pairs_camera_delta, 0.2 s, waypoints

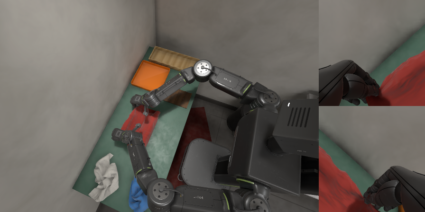R -150 -1 1004, -12 35 93, -92 -38 3, 0, tips 12 37 105, 18 42 105, 5 43 106, -10 38 102, -23 40 91. L -231 168 933, -12 35 93, 92 38 -3, 0, tips 13 -40 104, 18 -47 107, 3 -45 107, -11 -39 102, -23 -40 92. Base. Camera 1783, -1 -39 -92

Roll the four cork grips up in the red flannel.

R: position x=+3 y=+0 z=-3 rotation rx=+0.4 ry=-0.4 rz=+0.2 thumb thumb_x=+7 thumb_y=+39 thumb_z=-25 index index_x=-3 index_y=-23 index_z=-13 middle middle_x=-1 middle_y=-13 middle_z=-8 ring ring_x=+0 ring_y=+1 ring_z=+0 little little_x=+0 little_y=+0 little_z=+0 | L: position x=+2 y=+0 z=-3 rotation rx=+0.2 ry=-0.4 rz=+0.2 thumb thumb_x=+5 thumb_y=-37 thumb_z=-25 index index_x=-2 index_y=+25 index_z=-13 middle middle_x=+1 middle_y=+16 middle_z=-9 ring ring_x=+0 ring_y=+0 ring_z=+0 little little_x=+0 little_y=+0 little_z=+0 | base forward=+0 left=+0 turn_left=+0.0
